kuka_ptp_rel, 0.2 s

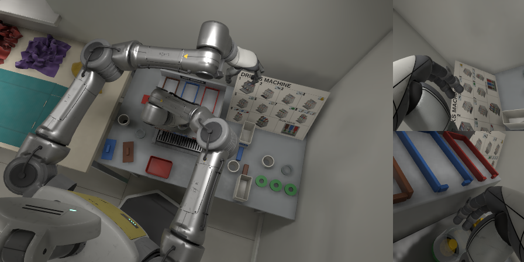R joints 95 10 -102 78 -110 86 -44, 566 73 189, 1 0 -100, 73 -68 0, 64, tips 12 11 134, 26 91 135, 6 91 135, -11 45 66. L joints 93 29 -60 83 80 -71 24, 715 -93 519, 0 0 -100, -65 76 0, 67, tips 12 -9 134, 26 -92 136, 7 -93 135, -11 -44 71. Torso joints 781. Base. Camera 258 -215 1271, 27 19 -94, 56 -83 0

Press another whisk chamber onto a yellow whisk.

R: PTP_REL {A1 0.18, A2 0.11, A3 0.11, A4 0.12, A5 0.13, A6 0.10, A7 -0.07}
R: GRIP(62.7)
R: SET_index({index_x 0.0, index_y -1.1, index_z 0.0})
R: SET_ring({ring_x 0.0, ring_y -0.6, ring_z 1.5})
L: GRIP(66.6)
